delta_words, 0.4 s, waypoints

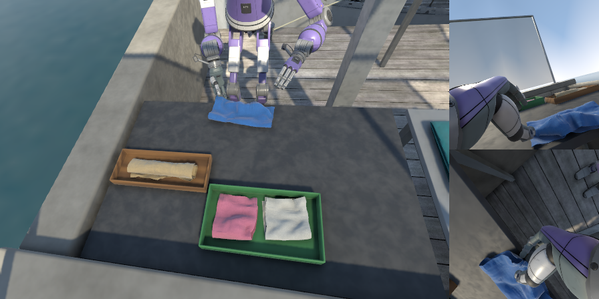R -111 815 802, 22 20 -95, -5 98 20, 27, tips 15 27 124, 21 69 125, 4 69 125, -12 68 122. L 153 751 786, -56 63 -54, 12 70 70, 45, tips 15 -17 124, 21 -77 125, 4 -77 125, -13 -77 122. Base. Camera 1647, -9 85 52, 99 11 0

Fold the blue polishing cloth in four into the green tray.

R down 6 near 4 close 12t500505500i500492500m500493500r500493500 L right 0 close 1t500500500i500500500m500500500 B500500500
